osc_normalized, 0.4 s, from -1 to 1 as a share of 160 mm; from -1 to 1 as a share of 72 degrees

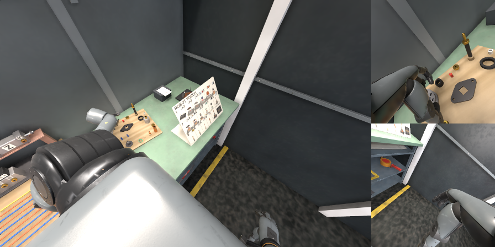R 293 -197 834, 1 1 -100, 100 0 1, 96, tips 17 -13 122, 29 106 123, 6 107 125, -18 107 121. L 181 746 895, 1 0 -100, -24 -97 0, 29, tips 18 -15 108, 27 -77 109, 6 -44 75, -13 -40 66. Base. Head 40 52. Camera 108 48 1547, 48 40 -78, 64 -77 0

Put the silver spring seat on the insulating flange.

[0.000, 0.000, 0.000, 0.000, 0.000, 0.000, -1.00, 0.000, 0.000, 0.000, 0.000, 0.000, 0.000, 0.000, 0.000, 0.000, 0.000, 0.000, 0.000, -0.161, 0.175, -0.069, 0.002, -0.006, 0.476, 0.41, 0.000, 0.000, 0.000, 0.000, 0.000, 0.000, 0.000, 0.000, 0.000, 0.000, 0.000, 0.000, 0.000, 0.000, 0.000, 0.000, 0.000]
